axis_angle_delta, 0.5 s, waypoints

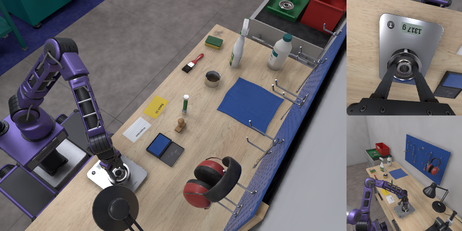R 58 -462 58, 1 -14 -99, 100 9 0, 46. Camera -181 -866 1174, 46 28 -84, 57 -82 3

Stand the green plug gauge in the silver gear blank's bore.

position: 0.7 0.0 1.3; rotation: 0.08 0.01 1.00 1.0
